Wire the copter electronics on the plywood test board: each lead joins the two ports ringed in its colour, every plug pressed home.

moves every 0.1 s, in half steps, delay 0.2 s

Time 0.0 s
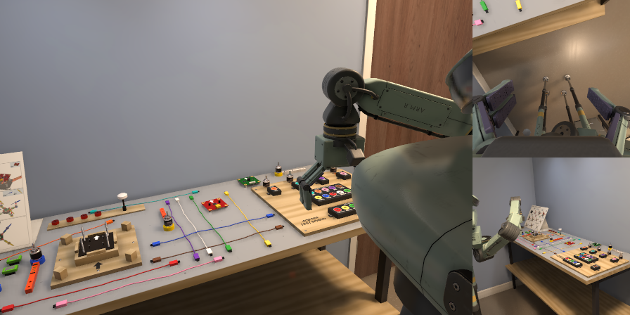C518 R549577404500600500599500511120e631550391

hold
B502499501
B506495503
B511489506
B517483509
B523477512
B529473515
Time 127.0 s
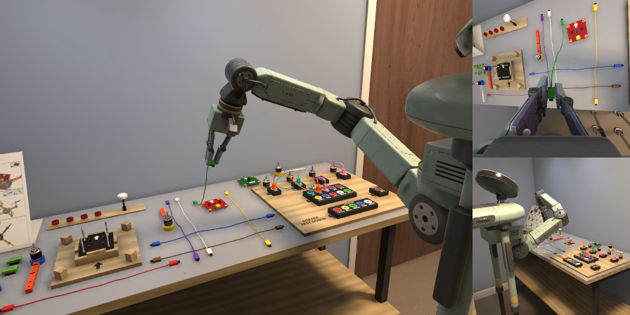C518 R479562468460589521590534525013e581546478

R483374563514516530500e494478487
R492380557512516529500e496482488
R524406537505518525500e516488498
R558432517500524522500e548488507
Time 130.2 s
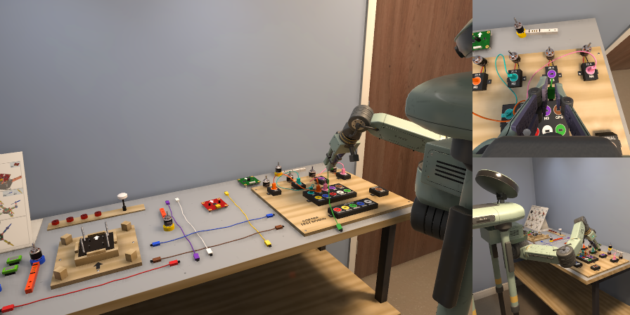C518 R587608543478580556594502534013e673585462

R499518502e502520497
hold
hold
hold
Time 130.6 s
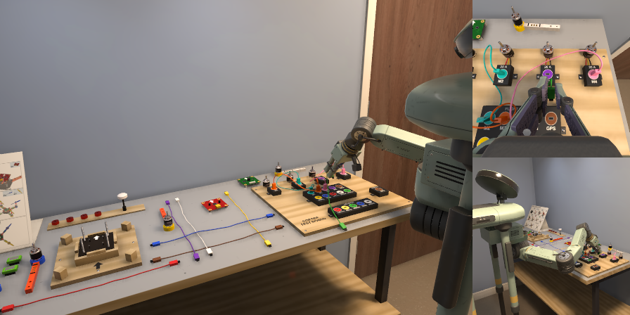C518 R588613544477579557593500538013e674590461

hold
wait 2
R497500501
hold
hold
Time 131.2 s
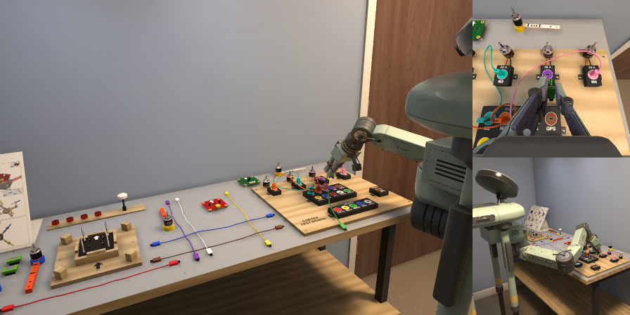C518 R588613544477579557593500538013e674590461

hold
R501524498
R502546497
R502548497
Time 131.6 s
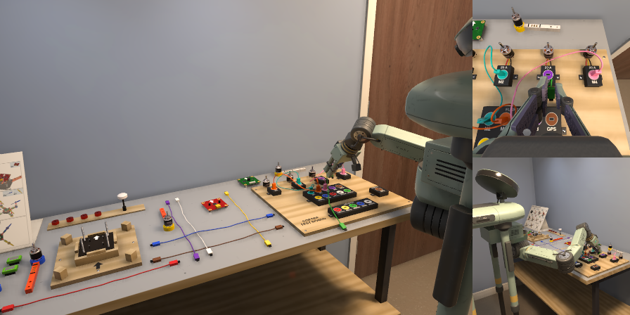C518 R588613544477579557593500538013e674591461

R502532497
R503508495
R504490491
R505480489497500498500
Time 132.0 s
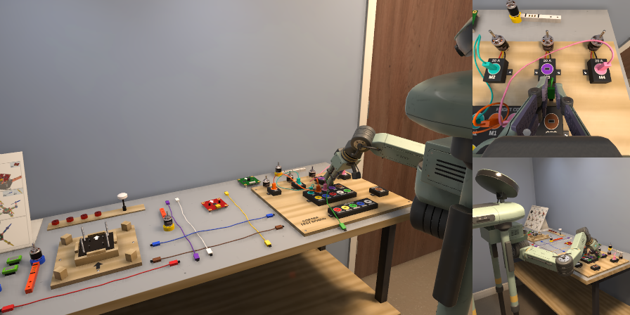C518 R588622543477579557593500538013e675594459

R505482489489500495500
R503490492470500488500
R503496495449500479500
R502500497435500475500e415438579
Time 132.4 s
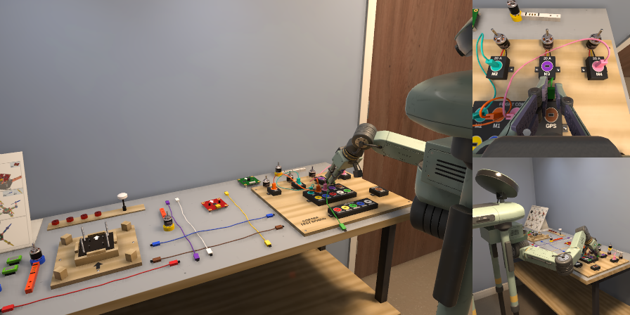C518 R589618541479582552593500537013e673588462

R499504497430500471500
R497504498443500477500
R498502499463500483500
R501500498482500491500
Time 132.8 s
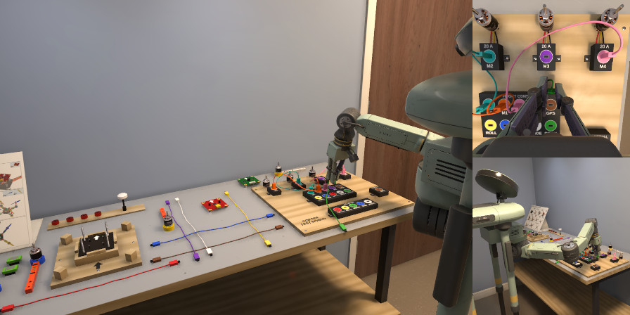C518 R589619541495599512593500538013e656577476

R502498501495500497493e492484502
R501488503500500500493e501480496
R501476503502502501494
R499468502
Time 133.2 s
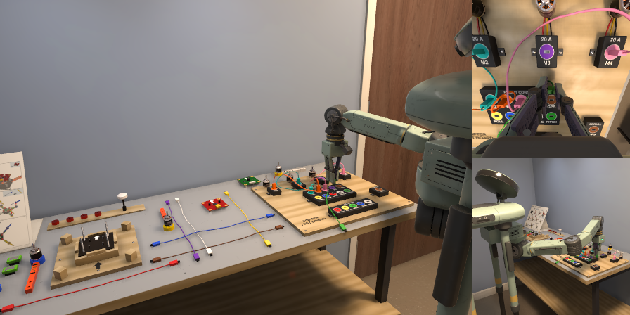C518 R589618541500600499593500538013e651574478

R500464500
R506458483e509458487
R515454462e527450473
R528470435e550468461
